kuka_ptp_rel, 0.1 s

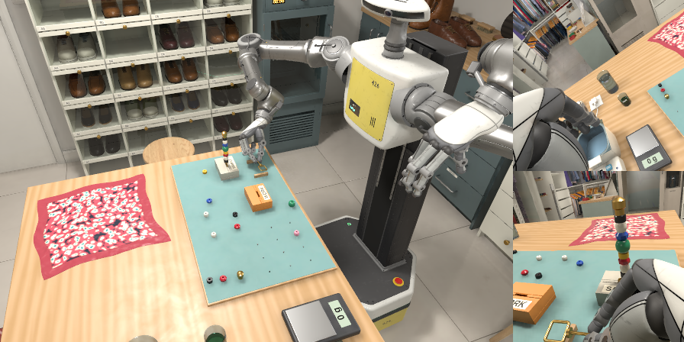R joints 54 68 -61 135 -146 49 -66, 490 -80 50, 6 69 -72, 100 -7 2, 0, tips 17 42 134, 18 57 135, 7 47 77, -10 43 69. L joints -24 97 74 112 103 -99 26, 398 545 416, 0 0 -100, -100 0 0, 104, tips 9 10 133, 25 -112 135, 6 -113 135, -11 -113 131. Torso joints 686. Base. Camera 933 949 888, -31 -72 -62, -92 40 -1

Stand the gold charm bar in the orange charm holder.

R: PTP_REL {A1 2.11, A2 -0.90, A3 -0.73, A4 0.35, A5 0.39, A6 1.46, A7 -2.53}
R: SET_middle({middle_x 0.0, middle_y 0.0, middle_z -1.0})
R: SET_ring({ring_x 0.0, ring_y -0.2, ring_z -1.0})
